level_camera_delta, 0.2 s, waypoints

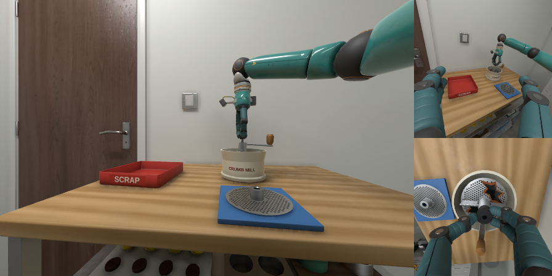R 128 -14 498, 0 100 0, 15 0 99, 19, tips 0 -17 144, 12 19 146, -12 19 146. L -308 -176 145, 59 7 81, 81 -8 -58, 126, tips 0 75 145, 12 -74 147, -12 -74 147. Base. Head -25 0. Camera 142, 0 0 100, 100 0 0

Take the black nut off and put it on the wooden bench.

R500495500500500500485t500521490i500481493m500481493 L500500500 B500500500 E500500
